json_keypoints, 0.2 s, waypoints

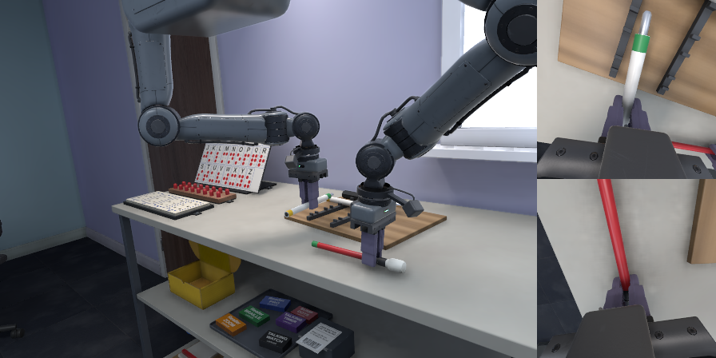R 187 -212 21, 0 8 -100, 100 0 0, 12. L 299 34 73, 0 0 -100, 3 -100 0, 14. Base. Camera -459 -585 358, 69 70 -21, 70 -71 -8
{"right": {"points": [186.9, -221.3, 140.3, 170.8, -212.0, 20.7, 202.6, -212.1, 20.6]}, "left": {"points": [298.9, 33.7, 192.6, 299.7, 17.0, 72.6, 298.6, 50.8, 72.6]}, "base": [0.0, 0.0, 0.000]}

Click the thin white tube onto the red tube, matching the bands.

{"right": {"points": [187.0, -221.4, 140.7, 176.8, -212.1, 21.0, 196.8, -212.2, 21.0]}, "left": {"points": [274.5, 44.8, 189.4, 271.6, 35.4, 69.4, 278.0, 54.6, 69.4]}, "base": [0.1, 0.0, 0.000]}
